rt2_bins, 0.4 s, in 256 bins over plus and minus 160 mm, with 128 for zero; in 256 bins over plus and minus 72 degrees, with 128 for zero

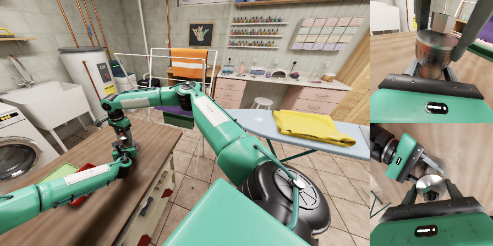R 729 -192 105, 0 0 -100, 93 37 0, 73. L 733 -194 43, 87 -45 -21, -46 -89 0, 61. Base. Camera 119 -64 575, 57 -58 -58, -71 -71 0

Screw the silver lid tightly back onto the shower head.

0 128 128 128 127 128 44 116 128 128 128 128 128 128 143 128 128 128
